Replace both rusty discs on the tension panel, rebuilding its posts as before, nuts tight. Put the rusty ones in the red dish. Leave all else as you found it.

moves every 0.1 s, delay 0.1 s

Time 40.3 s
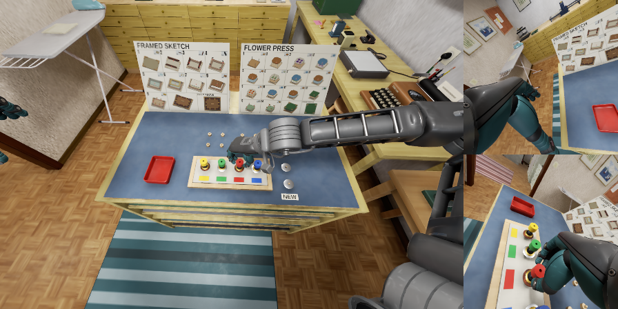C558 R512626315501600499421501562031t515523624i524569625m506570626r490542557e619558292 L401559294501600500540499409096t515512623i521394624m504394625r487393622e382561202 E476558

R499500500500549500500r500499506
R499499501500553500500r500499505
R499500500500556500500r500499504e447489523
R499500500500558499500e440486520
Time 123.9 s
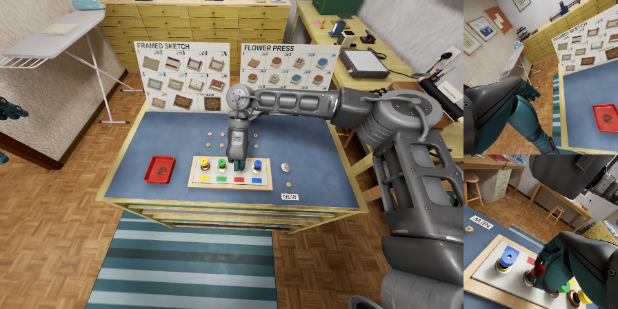C558 R512626316502600500474501403019t516528624i524561626m507562625r490543556e593565305 L401560294501600500540499409096t515512623i521394624m504394625r487393622e382561202 E476558

R500500502500556501500
R500500502500554501500e541493479
R500500501500551501500t503519494m499489495
R500500501500545502500
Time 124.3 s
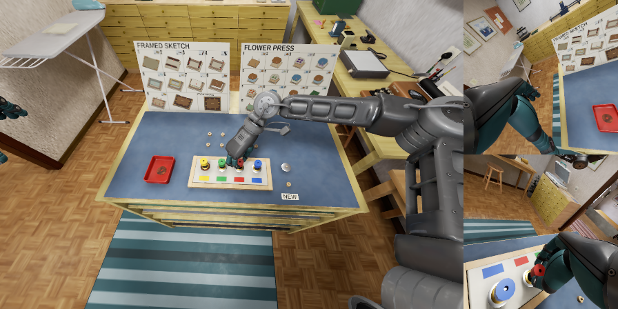C558 R512626316502600500410501457019t516528624i524562626m507562625r490543556e614562296 L401559294501600500540499409096t515512623i521394624m504394625r487393622e382561202 E476558

R500500501500537502500
R500500501500526501500
R500500500500513501500
hold
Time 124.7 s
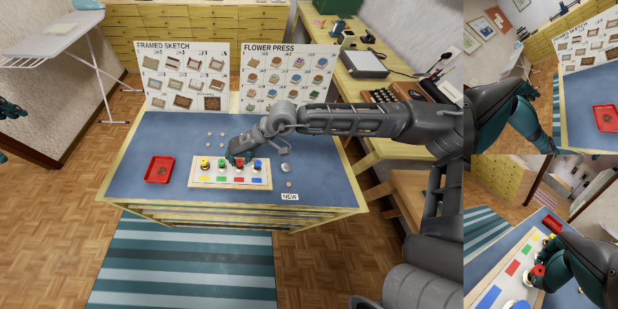C558 R512626316500600499400500502019t517528624i524561626m507562625r490543556e620560292 L401559294501600500540499409096t515512623i521394624m504394625r487393622e382561202 E476558

hold
R501500500t501516496i499492498m499492497
R501500500500499500500t500506499i500497499m500497499
R501500500500494500500t500499500i500501500m500501500
R501500500500487500500t500497500i500503500m500503500
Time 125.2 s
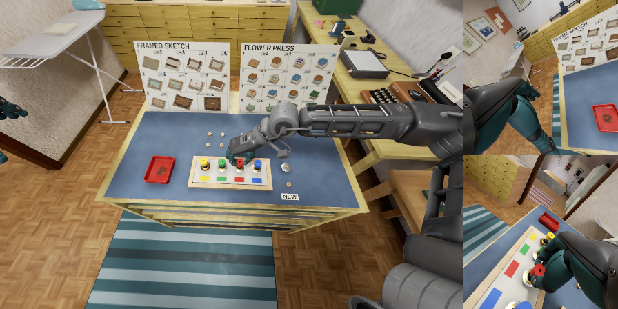C558 R512626316500600500400500502020t517527624i524562626m506563626r490543556e620560292 L401559294501600500540499409096t515512623i521394624m504394625r487393622e382561202 E476558

R501501500500473499500t500495500i499504500m500504500
R500501500500461499500t499493500i499508499m500508499r500499504
R500500500500452500500t499497500i500508499r500498506
R500499500500447501500t499500500i500504500m500504500r500497507
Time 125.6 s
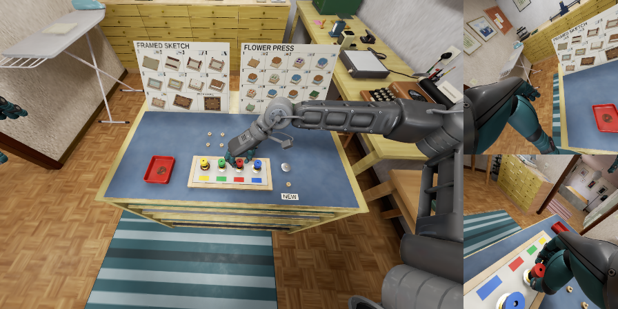C558 R512626316501600500405501468030t517523624i523567626m506568625r490542557e616563295 L401559294500600500540499409096t515512623i521394624m504394625r487393622e382561202 E476558

R500500500500444501500m500500501r500499505
R499500501500444500500t499501500r500500504
R499500501500444500500i500499500m500499500e451498516
R499500500501444500500
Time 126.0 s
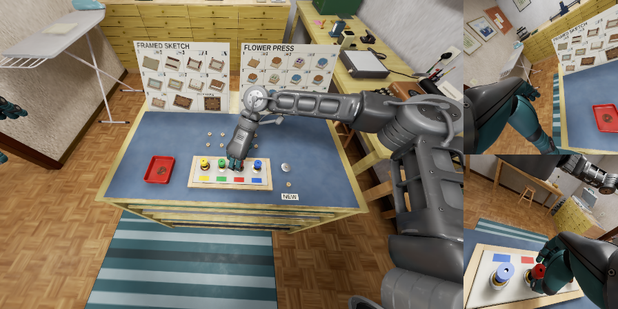C558 R512625316500600499463499407034t515523624i523572626m506571626r490540565e594565305 L401559294500600500540499409096t515512623i521394624m504394625r487393622e382561202 E476558

R500500500501443500500
R500501501501443499500
R500501501501444499500e460485502
R499500501502444500500e464468497
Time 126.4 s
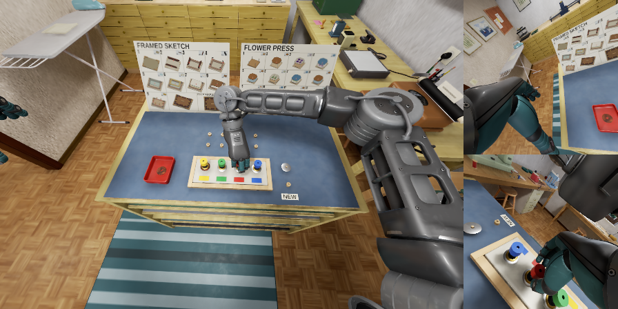C558 R512626316499600499532499405033t515523624i523571626m506571625r490540566e581565308 L401559294500600500540499409096t515512623i521394624m504394625r487393622e382561202 E476558

R500499501502444500500e469458492
R501500501501444500500e478466492
R501500500500444500500
R500500500500444500500e495476492
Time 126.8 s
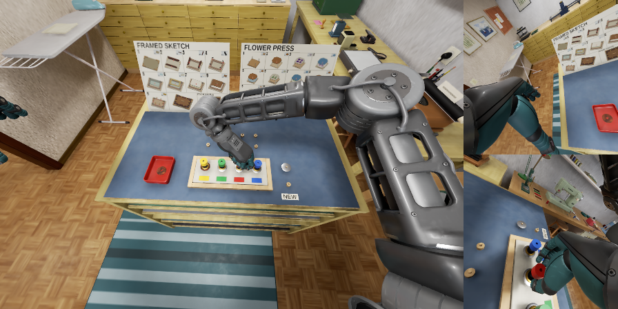C558 R512625316500600500594500466033t515523624i523571626m506571625r490540566e569550305 L401559294501600500540499409096t515512623i521394624m504394625r487393622e382561202 E476558

R499500500500444500500
R500500500501444500500e510479492
R500500499500444500500
R500500499500444500500e530493497
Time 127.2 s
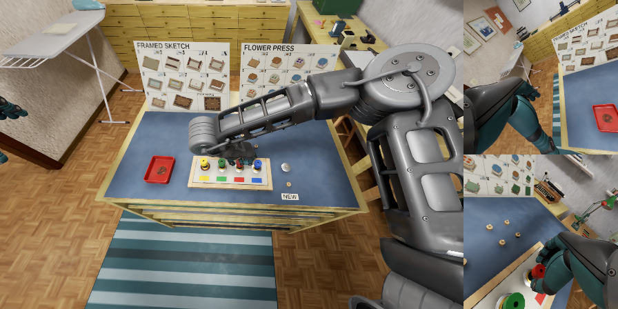C558 R512626316500600500590500544033t515523624i523571626m506571625r490540566e572541302 L401559294501600500540499409096t515512623i521394624m504394625r487393622e382561202 E476558

R500500500500444500500
R500500500500445500500
R500500500500445500500
R500499499500444501500
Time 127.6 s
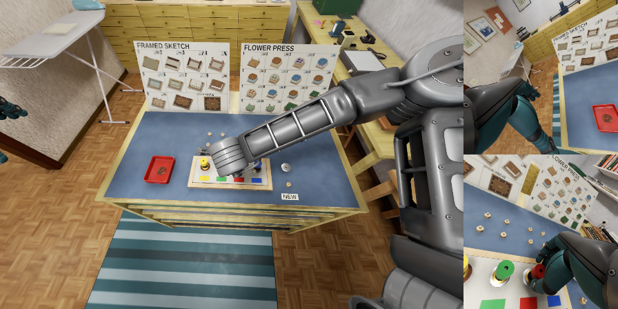C558 R512626316501600499540500592033t515523624i523571626m506571625r490540566e584541301 L401559294501600500540499409096t515512623i521394624m504394625r487393622e382561202 E476558

R501500499500444501500e562520487
R501500500500444501500
R501500501500448500500
R500499501500454501500
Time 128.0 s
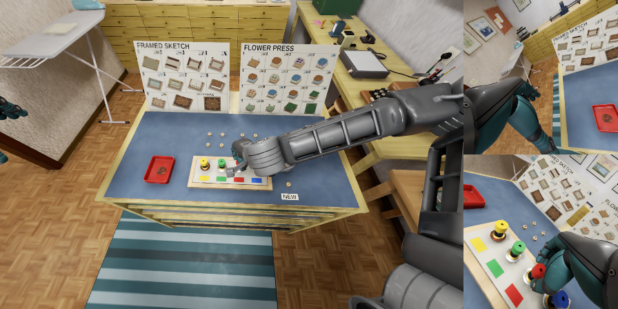C558 R512626316501600499462501592033t515523624i523571626m506571625r490540566e608547296 L401559294501600500540499409096t515512623i521394624m504394625r487393622e382561202 E476558

R500500501500459501500
R501500501500467501500e518514492
R500500501500475501500
R500500501500486500500
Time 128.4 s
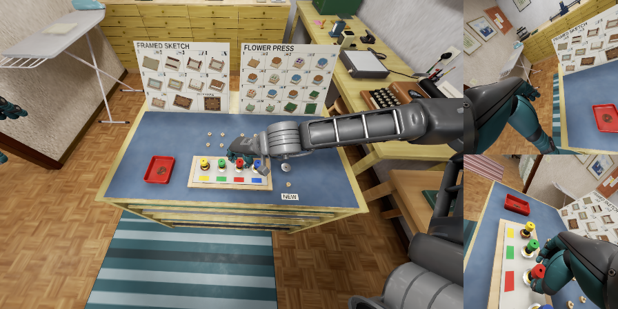C558 R512626316500600500417500555033t515523624i523571626m506571625r490540566e619553291 L401559294501600500540499409096t515512623i521394624m504394625r487393622e382561202 E476558

hold
R500500500500499500500
hold
hold
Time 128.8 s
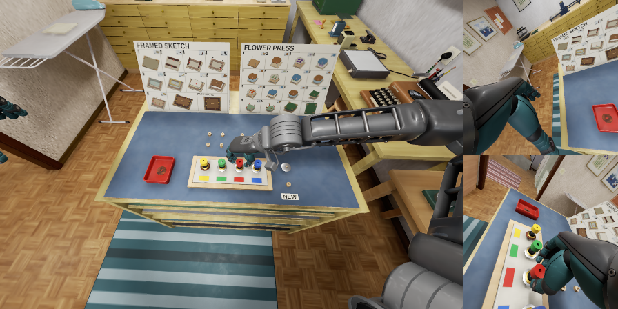C558 R512625316500600500410500544033t515523624i523571626m506571625r490540566e620554290 L401559294501600500540499409096t515512623i521394624m504394625r487393622e382561202 E476558

Rt500502500i500496500m500496500
Rt500504500i500494500m500495500
Ri500494500m500495500
Rt500504501i500494500m500495500
Rt500503500i500494500m500495500
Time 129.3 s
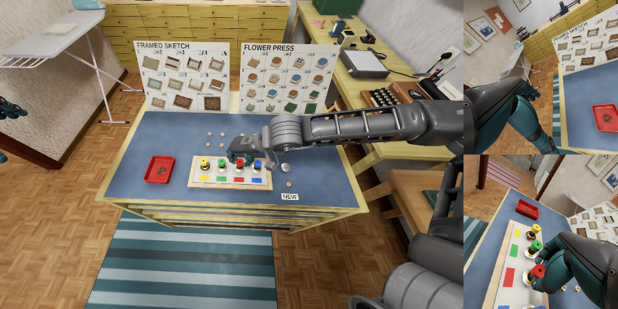C558 R512625316500600500410500544025t515526624i523566626m506566625r490540566e620554290 L401559294501600500540499409096t515512623i521394624m504394625r487393622e382561202 E476558

Rt500499500i500499500m500495500
Rt500504499i500497499m500498499
Rt501513497i499493498m500496498r500500498
Rt502521494i499490497m500493496r500500497
Rm499492496
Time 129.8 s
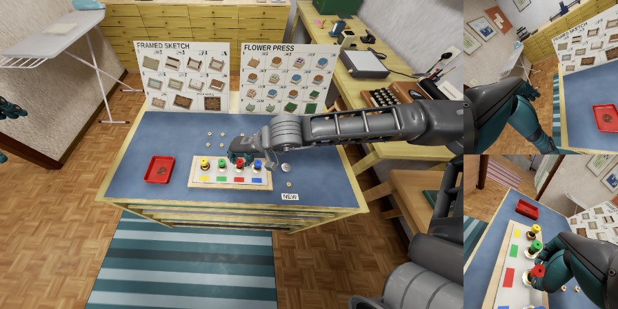C558 R512625316500600500410500544021t515527624i524563626m506563625r490540565e620554290 L401559294501600500540499409096t515512623i521394624m504394625r487393622e382561202 E476558

Ri498489496m499491496r500500497e502503500
R500500499500509500500t502519494r500500497e500509502
R500500500500520499500i498488496
R500500500500532499500t503521493m500490496r500500497e494511508
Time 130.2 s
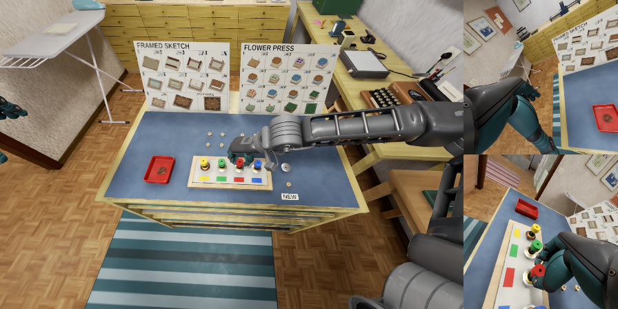C558 R512626316500600499414500551019t514529624i524563625m506562625r490541561e620556291 L401559294501600500540499409096t515512623i521394624m504394625r487393622e382561202 E476558

R500500500500542500500e484516514
R500500500500549500500r500501497
R500500500500552500500
R499500500500554500500
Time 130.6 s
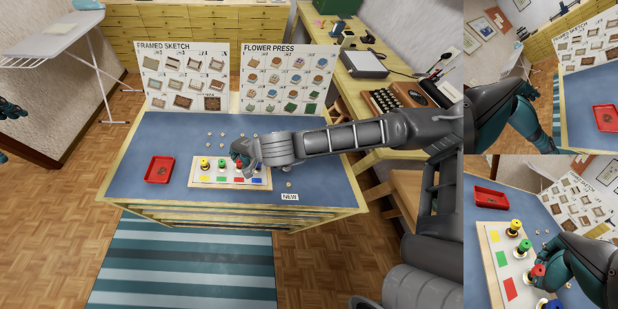C558 R512626316500600499451501587019t514529624i524563626m506562625r490541558e614560296 L401559294501600500540499409096t515512623i521394624m504394625r487393622e382561202 E476558

R499500500500555500500r500501499e445486520
R499500500500555499500
R500500500500555499500e445488511
R500500500500555499500t505521493i498488496r499501499
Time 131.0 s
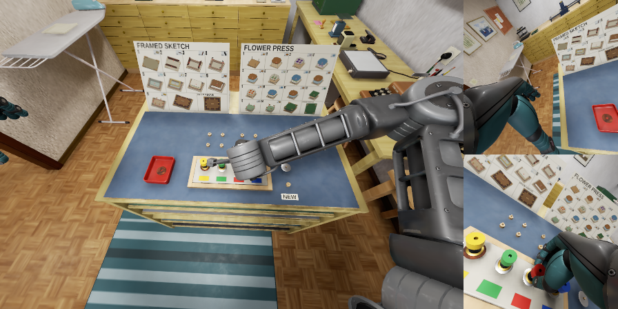C558 R512626316499600500525501597019t514528624i524562625m506562625r490542556e594556304 L401560294500600500540499409096t515512623i521394624m504394625r487393622e382561202 E476558

R500500501500555499500
R499500501499555499500e467509505
R499500501499555499500
R499500501499555500500
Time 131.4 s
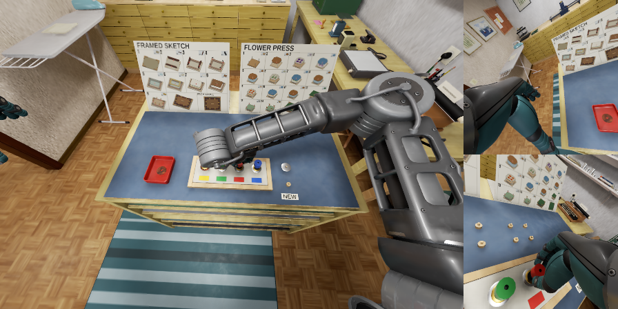C558 R512626316500600500586500551019t514528624i524562625m506562625r489543555e577557307 L401559294500600500540499409096t515512623i521394624m504394625r487393622e382561202 E476558

R500500501499555500500e487511502
R500500501500555500500
R500500501500556500500
R500500501499556500500e508507501
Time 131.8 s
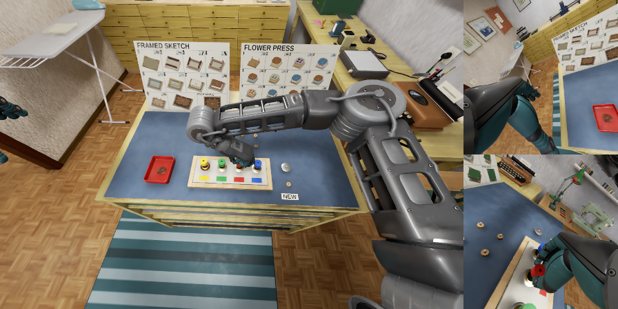C558 R512626316500600500595500467019t514529624i524562625m506562625r489543555e572563308 L401559294500600500540499409096t515512623i521394624m504394625r487393622e382561202 E476558

R500500501499555500500t506521493i497487496
R500500501500555501500
R500501501500556501500
R501501502499556501500
